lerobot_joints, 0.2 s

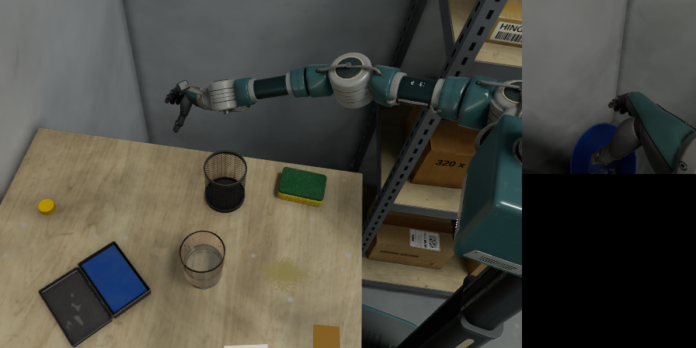R joints 73 14 -103 28 -130 32 -68, 833 -195 1005, 45 33 -83, 59 -81 0, 91, tips 15 -6 124, 21 100 126, 4 100 125, -13 101 122, -27 99 105. Torso joints 888. Camera 349 609 2059, 14 -55 -82, -94 -35 7
{"j1.pos": 72.6, "j2.pos": 14.4, "j3.pos": -102.8, "j4.pos": 27.8, "j5.pos": -129.9, "j6.pos": 32.1, "j7.pos": -67.7, "grip.pos": 95, "thumb_x.pos": 15.0, "thumb_y.pos": -6.4, "thumb_z.pos": 124.2, "index_x.pos": 21.1, "index_y.pos": 99.6, "index_z.pos": 125.5, "middle_x.pos": 3.7, "middle_y.pos": 100.2, "middle_z.pos": 124.9, "ring_x.pos": -12.9, "ring_y.pos": 101.2, "ring_z.pos": 121.7, "little_x.pos": -27.4, "little_y.pos": 98.7, "little_z.pos": 105.1, "t1.pos": 888.1}

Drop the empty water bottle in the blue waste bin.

{"j1.pos": 75.6, "j2.pos": 18.1, "j3.pos": -103.2, "j4.pos": 35.4, "j5.pos": -131.2, "j6.pos": 35.8, "j7.pos": -65.4, "grip.pos": 100, "thumb_x.pos": 15.1, "thumb_y.pos": -12.0, "thumb_z.pos": 123.6, "index_x.pos": 21.1, "index_y.pos": 105.6, "index_z.pos": 124.5, "middle_x.pos": 3.7, "middle_y.pos": 106.3, "middle_z.pos": 125.4, "ring_x.pos": -12.9, "ring_y.pos": 106.5, "ring_z.pos": 121.7, "little_x.pos": -28.0, "little_y.pos": 104.3, "little_z.pos": 102.0, "t1.pos": 888.1}
